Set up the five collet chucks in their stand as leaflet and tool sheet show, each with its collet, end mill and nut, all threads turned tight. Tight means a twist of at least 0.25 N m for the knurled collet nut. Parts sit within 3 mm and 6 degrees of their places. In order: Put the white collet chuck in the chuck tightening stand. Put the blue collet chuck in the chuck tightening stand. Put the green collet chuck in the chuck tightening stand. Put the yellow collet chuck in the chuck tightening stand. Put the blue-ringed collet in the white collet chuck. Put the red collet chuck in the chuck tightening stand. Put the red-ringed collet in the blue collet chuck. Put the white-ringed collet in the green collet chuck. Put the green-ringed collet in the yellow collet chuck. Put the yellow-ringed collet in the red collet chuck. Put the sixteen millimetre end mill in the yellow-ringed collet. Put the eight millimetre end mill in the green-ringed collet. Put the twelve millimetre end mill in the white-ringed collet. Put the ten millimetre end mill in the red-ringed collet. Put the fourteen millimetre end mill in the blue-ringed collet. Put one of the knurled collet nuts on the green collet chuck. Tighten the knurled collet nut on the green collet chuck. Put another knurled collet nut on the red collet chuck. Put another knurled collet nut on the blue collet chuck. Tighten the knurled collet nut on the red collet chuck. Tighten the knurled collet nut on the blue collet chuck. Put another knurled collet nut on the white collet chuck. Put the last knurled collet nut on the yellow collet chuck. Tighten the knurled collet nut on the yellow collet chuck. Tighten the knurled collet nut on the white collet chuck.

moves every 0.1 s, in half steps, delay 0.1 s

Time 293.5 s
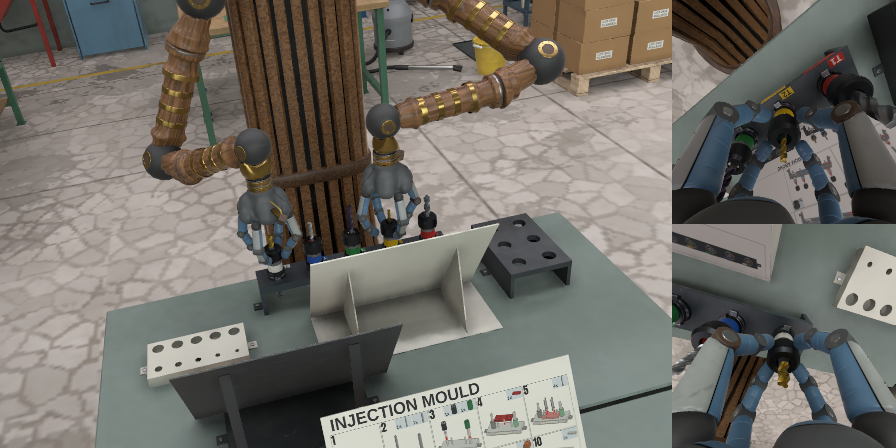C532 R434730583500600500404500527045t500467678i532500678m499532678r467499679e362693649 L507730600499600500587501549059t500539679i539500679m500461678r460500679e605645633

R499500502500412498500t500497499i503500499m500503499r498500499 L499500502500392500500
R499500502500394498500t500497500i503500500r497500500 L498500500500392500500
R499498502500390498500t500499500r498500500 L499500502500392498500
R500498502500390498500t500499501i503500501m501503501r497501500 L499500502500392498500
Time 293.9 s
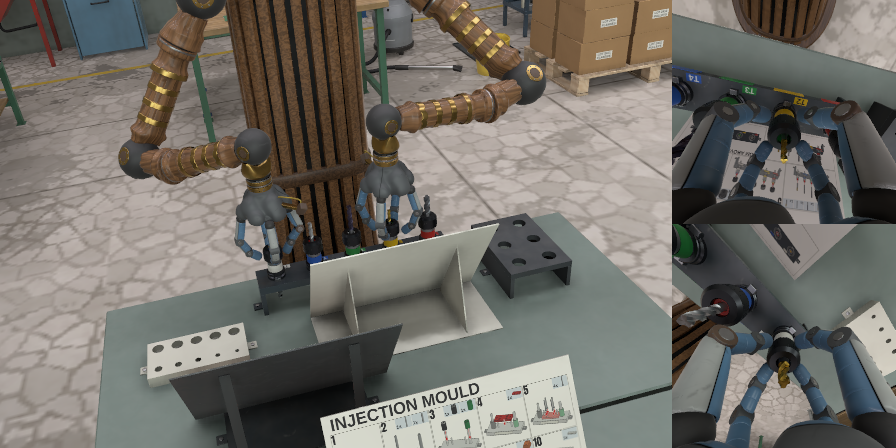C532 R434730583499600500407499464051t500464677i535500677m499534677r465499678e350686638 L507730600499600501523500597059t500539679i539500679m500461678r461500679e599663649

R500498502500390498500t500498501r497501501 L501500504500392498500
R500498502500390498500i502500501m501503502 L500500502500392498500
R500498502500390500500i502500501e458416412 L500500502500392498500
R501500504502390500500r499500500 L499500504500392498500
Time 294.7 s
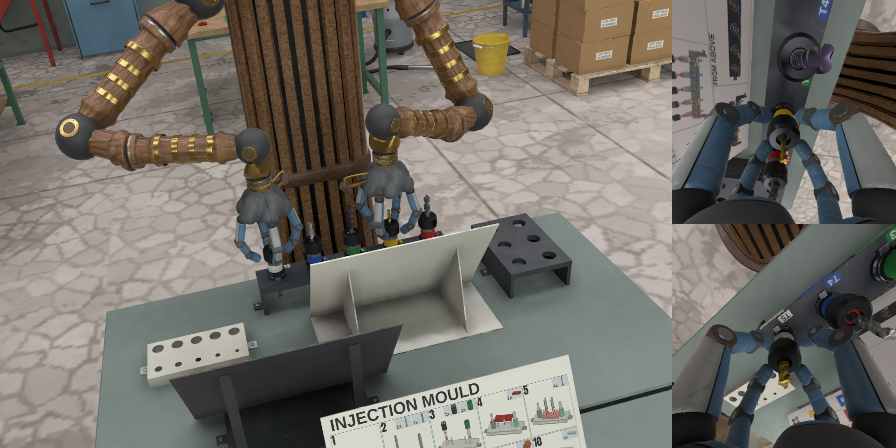C532 R434730582499600500544500410057t500461678i538500679m500539679r462500679e333651602 L507730600499600501407499537052t500535679i537500679m500464678r464500679e573691674

R503498503501392498500 L503500503498510499500t500496500i496500500m500504500r505500500e526484481
R502498501501392498500 L501498504498548500500t500497500i496500500m500499500r504500500
R500498502500392500500 L499498502500588500500t500498499i497500499m500504499r504500499
R499498504500392500500 L500498502500608500500t500493496i490500495m501513494r511499494
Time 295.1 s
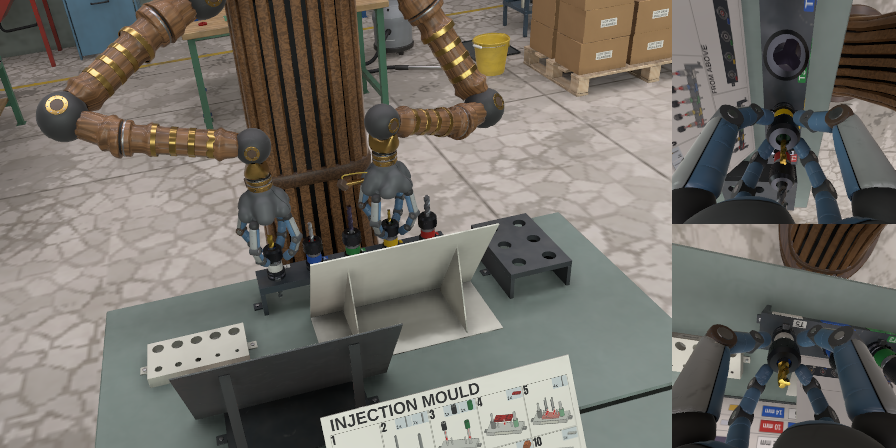C532 R434730582500600500596500473058t500461678i538500679m500539679r462500679e334632586 L507730600500600500418500558046t500532679i533500679m499466679r468500679e579687670

R501498504500392500500e536412438 L502500501500610502500t500489494i484500492m501521490r518499491e575422430
R500498502500392500500 L500498502500610502500t500489495
R500498502502392500500 L500496502500610502500t500489495i484500493m501520491r518498491
R499498504502392500500 L500496502500610502500t500488495
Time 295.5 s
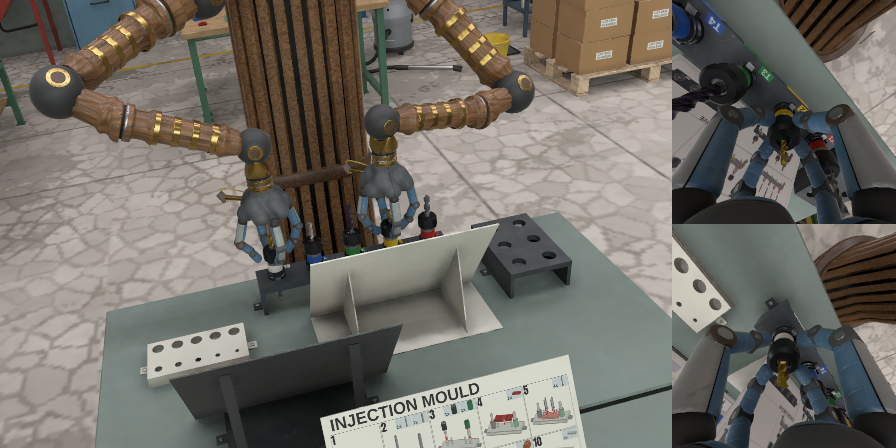C532 R434730582500600500585501552058t500461678i538500679m500539679r462500679e342614573 L507730600501600500488500599042t500530678i531501677m500469678r469501678e594671655

R499498502500394498500 L499496502500608502500r518498491
R500498502500404498500e560430460 L499496502500598502500
R500498502500412500500 L499496502500588500500e515446453
R501496504500412500500 L498496500500590500500
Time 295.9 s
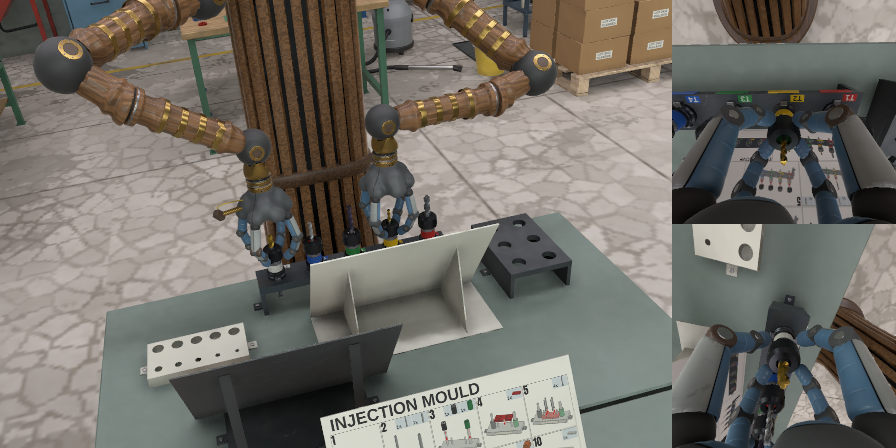C532 R434730582500600500525500597058t500461678i538500679m500539679r462500679e353597563 L507730600500600500561500580042t500530678i531501677m500469678r469501678e603654641

R499496504500402500500 L499498502500598500500
R497500503500398500500 L499498502500602500500
R499500502500402500500 L499496502502600501500
R499498502500406500500e552464487 L498496500502596501500
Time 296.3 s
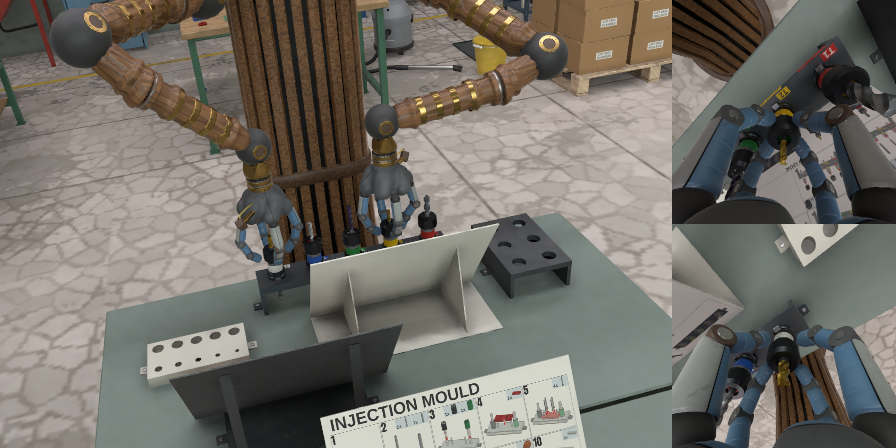C532 R434730582500600500453500588058t500461678i538500679m500539679r462500679e368584557 L507731600500600500598500518042t500530678i531501677m500469678r469501678e605640629

R499496502500406500500e517484496 L499498502500594500500
R497498503500408500500t500501500i498500500m500499500r501500500e506496499 L497496503498594500500t500488494i484498492m499519491r518497492
R497500503500438498500t500504500i495500500m500495500r505500500e494504501 L497496503500600500500
R499500502500476498500e486510503 L499498502500606500500
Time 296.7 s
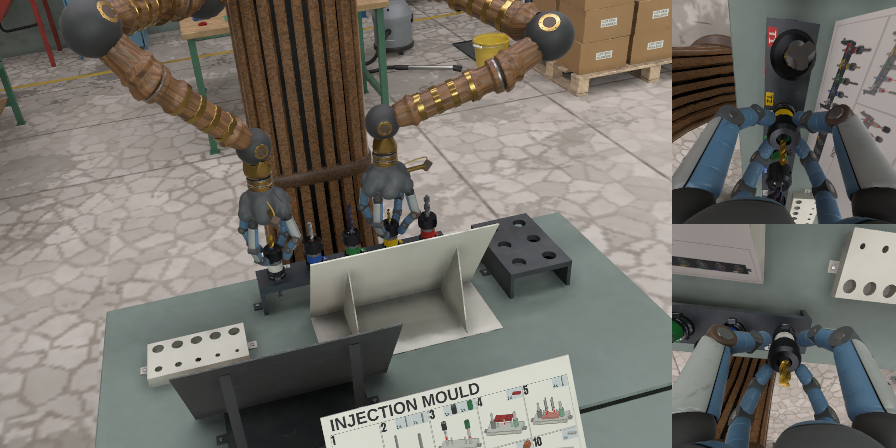C532 R434730582500600500408500538057t500462678i538500679m500538679r462500679e375579555 L507731600500600500585500448042t500530678i531501678m500469678r470501678e603624617

R499500502500496500500t500504500i495500500m500495500r505500500e483516504 L499498502500608500500
R500498502500504500500t500504500i495500500m500495500r505500500e477518506 L499496502500608500500
R500498502500540500500t500504500i499500500e456536513 L499496502500608500500
R499500504500582500500t500500499i497500499m500498499r502500499 L499498502500608500500
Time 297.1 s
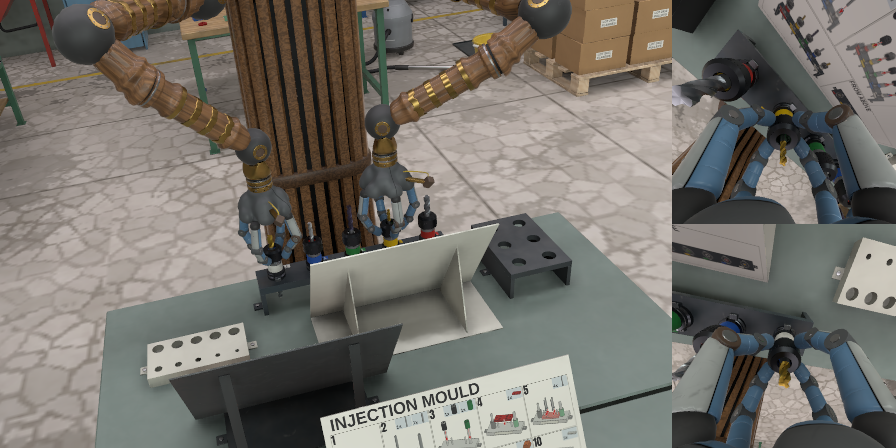C532 R434730582500600500407500538046t500467678i533500679m500533679r468500679e370582556 L507731600500600500519500402042t500530678i531501677m500469678r470501678e596607605

R499500502500604500500t500504498i490501496m500491496r508499496 L499496502500608500500
R499500502500608500500t500509495i482501491m500484492r515499492 L497496503500608500500
R499498502500610500500t500513495i479501490m500481491r519500491 L499498502500608500500
R500498502500608500500m500483491 L499496502500608500500
